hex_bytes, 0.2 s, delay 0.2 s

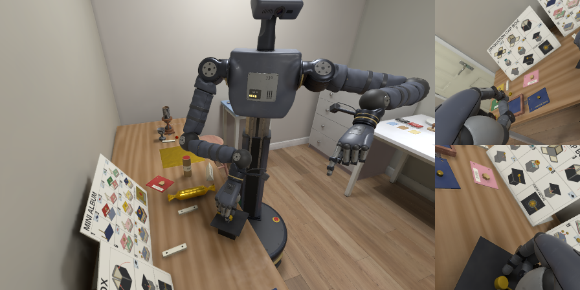R 47 630 569, 0 100 0, -54 0 -84, 12, tips 15 28 124, 16 66 125, 7 44 73, -10 40 64, -21 39 58. L 377 378 521, 0 97 -24, 77 16 62, 0, tips 33 -78 95, 29 -110 121, 5 -40 64, -9 -38 59, -21 -38 54. Base. Camera 711, 0 49 87, 100 0 0

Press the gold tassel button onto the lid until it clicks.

7F27F66FD8008008009CE7FF7288008058D9800800800800800800800800800800800800800800800800FFF800800800800800800800800800800800800800800800800800800
